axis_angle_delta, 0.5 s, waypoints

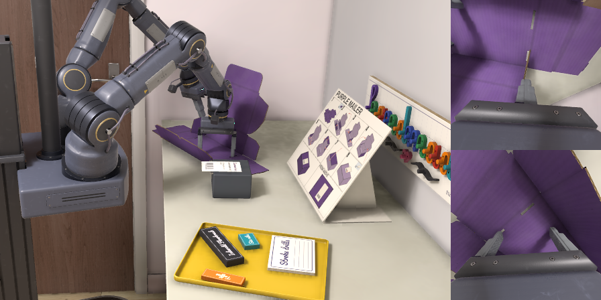R 512 64 865, 1 1 -100, -92 40 0, 100. L 530 271 942, 34 -1 -94, -27 96 -11, 0. Base. Camera -141 -1544 1518, 37 86 -35, 93 -38 4

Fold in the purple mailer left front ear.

right position: -0.2 -0.2 -1.8; rotation: -0.14 0.07 -0.99 1.4; gripper: 10.0
left position: 2.3 3.0 2.8; rotation: 0.03 0.91 -0.42 12.3
base: 0.0 0.0 0.0
